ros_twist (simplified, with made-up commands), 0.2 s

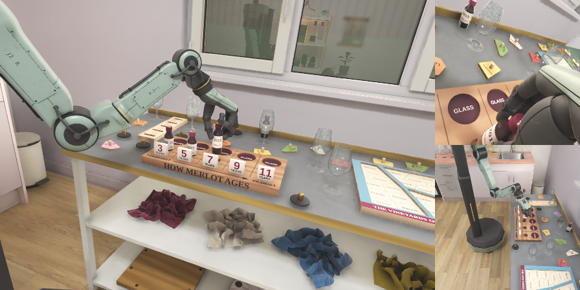R 358 -546 124, 0 0 -100, 34 -94 0, 25, tips 19 31 149, 31 76 150, 8 76 150, -14 51 67. Base. Camera -503 -514 436, 92 -3 -38, 0 -100 8

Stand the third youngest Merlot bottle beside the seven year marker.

twist: {linear: {x: 0.000, y: 0.000, z: -0.044}, angular: {x: 0.00, y: 0.00, z: 0.00}}
gripper: {position: 0.010}
thumb: {thumb_x: 0.000, thumb_y: 0.000, thumb_z: 0.000}
index: {index_x: 0.000, index_y: 0.000, index_z: 0.000}
middle: {middle_x: 0.000, middle_y: 0.000, middle_z: 0.000}
ring: {ring_x: 0.000, ring_y: 0.000, ring_z: 0.000}
cmd_vel: {linear: {x: 0.000, y: 0.000}, angular: {z: 0.00}}
